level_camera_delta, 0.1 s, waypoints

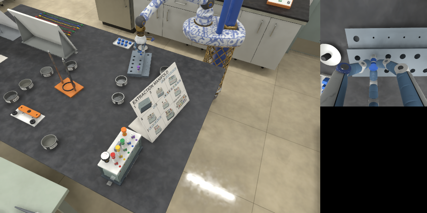R -112 1039 1389, -1 100 0, -56 -1 -83, 15, tips 0 -15 146, 12 8 146, -14 8 146. Base. Camera 1924, 3 78 63, 100 -4 0

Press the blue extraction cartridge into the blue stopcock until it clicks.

R500500500500500500485t500515492i482489487m519488488 B500500500
